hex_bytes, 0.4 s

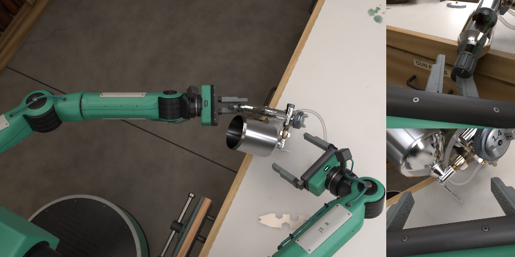R 179 968 259, -64 44 63, 73 9 68, 110. L 61 1025 417, 100 6 0, -1 14 -99, 16. Camera 1926, -8 94 32, 100 8 0

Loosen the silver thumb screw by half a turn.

9776D76A074264056A0007FF7FD7FE801800800D99
